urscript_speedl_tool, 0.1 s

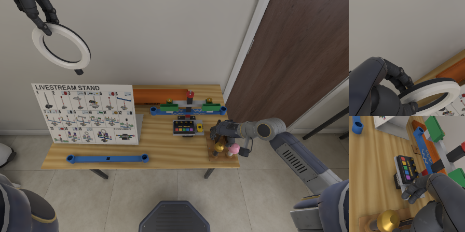R 205 634 305, 1 100 0, -79 1 62, 52, tips 15 12 124, 24 78 125, 6 79 126, -10 42 57, -22 41 52. L -363 225 471, 0 100 0, 1 0 -100, 16, tips 15 -30 125, 24 -60 125, 6 -61 125, -10 -43 56, -22 -42 51. Base. Head 0 55. Camera 803, 0 82 57, 100 0 0

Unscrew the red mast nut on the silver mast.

speedl(in_tool([-0.035, 0.150, -0.117, 0.01, 0.00, 0.96]), a=5) # right
rq_move(105) # right
set_thumb([0.000, 0.000, 0.000]) # right
set_index([0.000, 0.000, 0.000]) # right
set_middle([0.000, 0.000, 0.000]) # right
set_ring([0.000, 0.000, 0.000]) # right
set_little([0.002, -0.007, 0.009]) # right
speedl(in_tool([0.000, 0.000, 0.000, 0.00, 0.00, 0.00]), a=5) # left
rq_move(252) # left
set_thumb([0.000, 0.000, 0.000]) # left
set_index([0.000, 0.000, 0.000]) # left
set_middle([0.000, 0.000, 0.000]) # left
set_ring([0.000, 0.000, 0.000]) # left
set_little([0.000, 0.000, 0.000]) # left
set_base([0.000, 0.000, 0.00])
set_head([0.00, 0.00])
